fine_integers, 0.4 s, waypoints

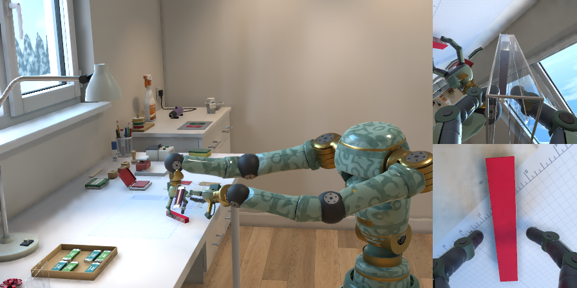R 487 -454 21, 0 0 -100, 99 11 0, 32, tips 0 -22 96, 0 21 97. L 540 -272 133, 35 -92 -19, 76 16 63, 8, tips 0 10 95, 0 -9 96. Camera 1321 1050 636, -54 -81 -22, -83 56 -3
48680,-45380,2057,20977,23386,-92,3241,0,-2190,9617,0,2141,9700,54010,-27241,13332,14418,10336,-3692,782,0,962,9514,0,-910,9551

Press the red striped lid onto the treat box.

48689,-45341,1625,20976,23386,-81,171,0,-901,9438,0,543,9366,54012,-27236,13336,14391,10342,-3698,0,0,-1054,8308,0,2093,7345
